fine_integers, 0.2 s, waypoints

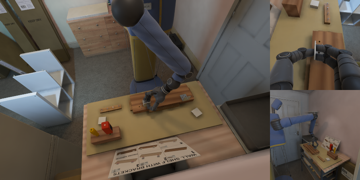R 715 -210 103, -4 -60 -80, -100 2 3, 0, tips 0 -11 157, 15 8 159, -15 8 159. Camera 1126 -333 914, -57 7 -82, 22 97 -7
71490,-20967,10309,18234,-18480,5787,0,0,-1109,15728,1517,817,15923,-1517,833,15935

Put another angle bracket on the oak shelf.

71690,-21888,10173,18338,-18378,5835,52,0,316,14801,1517,-385,15189,-1517,-431,15223
